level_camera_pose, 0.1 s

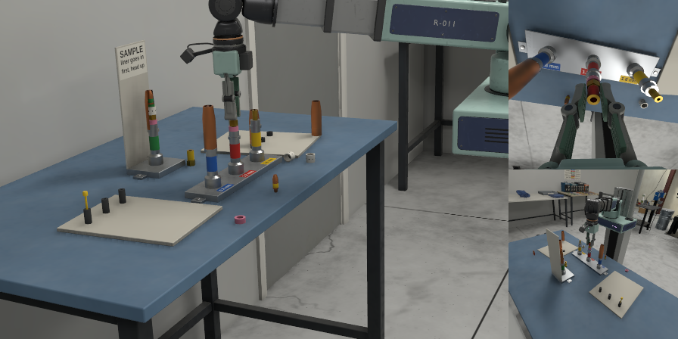R -65 395 1718, 0 100 0, 24 0 97, 19. Camera 1388, -1 29 96, 100 5 0
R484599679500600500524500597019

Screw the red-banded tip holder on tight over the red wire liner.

R484599680500600500524500597008
